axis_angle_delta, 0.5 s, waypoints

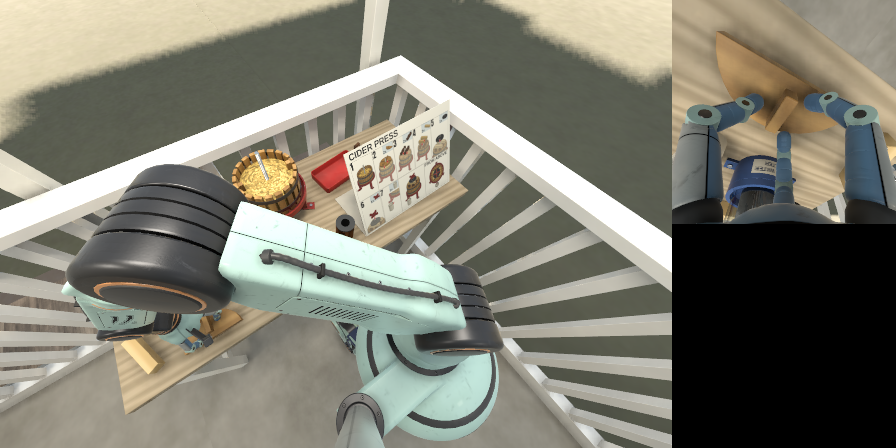R 262 461 32, 0 0 -100, -1 100 0, 50, tips 0 -33 147, 28 16 146, -28 16 146. Base. Camera 28 175 714, 39 -25 -89, -54 -84 0

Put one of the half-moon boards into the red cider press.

position: 0.0 0.0 0.0; gripper: 1.5; thumb: 0.0 1.8 0.0; index: -1.6 -0.9 0.0; middle: 1.6 -0.9 0.0
base: 0.0 0.0 0.0
